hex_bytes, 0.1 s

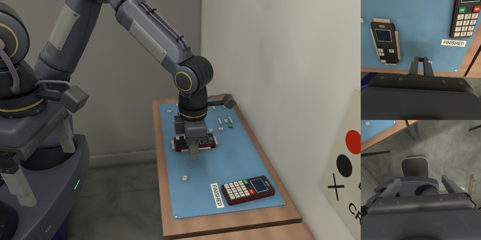R -223 316 328, 0 100 0, -17 0 -99, 110. L 21 478 546, 0 100 0, 11 0 -99, 13. Base. Camera 533, -2 56 83, 100 3 0

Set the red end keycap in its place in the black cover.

80080080080080080000083C6DD8287FC8007F6F97800800800
